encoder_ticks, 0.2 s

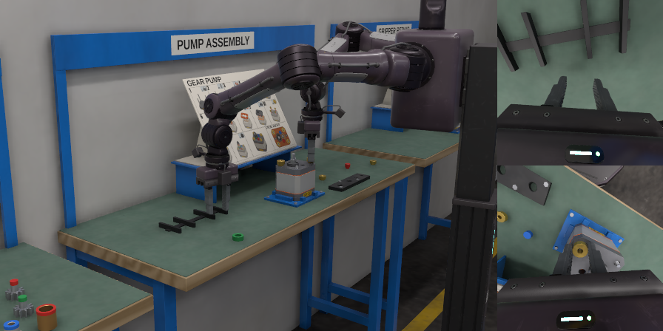R joints 101 6 -106 101 -73 8 162, 389 43 981, 0 0 -100, -38 92 0, 25. L joints 98 53 -125 77 -63 11 -91, 523 406 898, 0 0 -100, -42 -91 0, 43. Torso joints 791. Base. Camera -281 1793 1444, 44 -86 -26, -89 -46 1
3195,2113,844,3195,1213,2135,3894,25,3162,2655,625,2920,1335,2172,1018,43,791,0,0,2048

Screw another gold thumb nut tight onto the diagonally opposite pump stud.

3200,2113,837,3195,1222,2139,3920,40,3162,2655,625,2919,1335,2172,1018,43,792,0,0,2048
